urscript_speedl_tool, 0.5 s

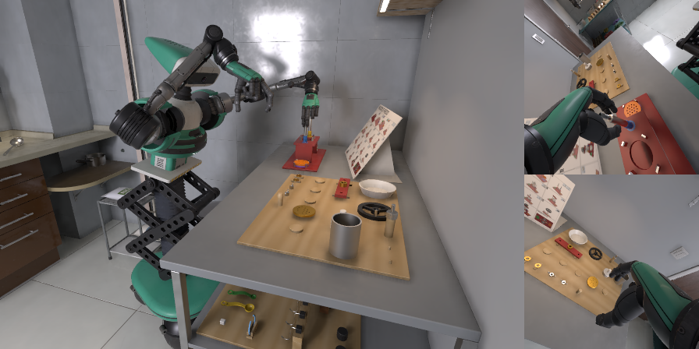R -28 118 901, 5 100 -2, 95 -5 -29, 79, tips 15 0 124, 24 93 126, 7 94 125, -10 40 66, -21 39 60. L 204 252 1364, 0 100 0, 21 0 98, 24, tips 15 -28 124, 23 -66 125, 6 -66 125, -10 -41 62, -21 -39 57. Base. Camera 447, 0 35 94, 100 0 0

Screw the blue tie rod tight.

speedl(in_tool([0.000, 0.000, 0.000, 0.00, 0.00, 0.00]), a=5) # right
rq_move(44) # right
set_thumb([0.000, 0.000, 0.000]) # right
set_index([0.000, 0.000, 0.000]) # right
set_middle([0.000, 0.000, 0.000]) # right
set_ring([0.000, 0.000, 0.000]) # right
set_little([0.000, 0.000, 0.000]) # right
speedl(in_tool([0.000, 0.000, 0.000, -0.01, 0.00, -1.70]), a=5) # left
rq_move(189) # left
set_thumb([0.000, 0.002, 0.002]) # left
set_index([0.000, 0.000, 0.000]) # left
set_middle([0.000, 0.000, 0.000]) # left
set_ring([0.000, 0.001, 0.005]) # left
set_little([-0.001, -0.001, 0.003]) # left
set_base([0.000, 0.000, 0.000])
